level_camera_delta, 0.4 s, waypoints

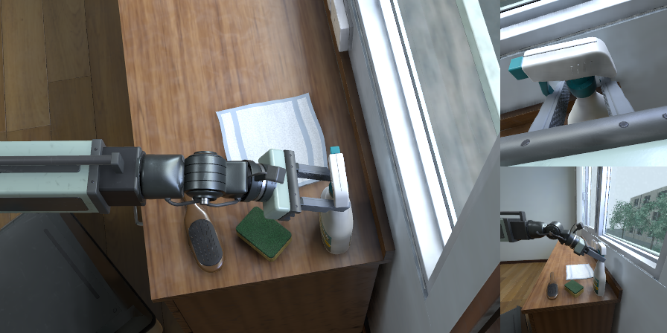R 64 1356 535, 85 52 8, 9 1 -100, 44. Camera 1557, -6 92 40, 100 7 0

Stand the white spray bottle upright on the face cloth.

R502500499500500500474
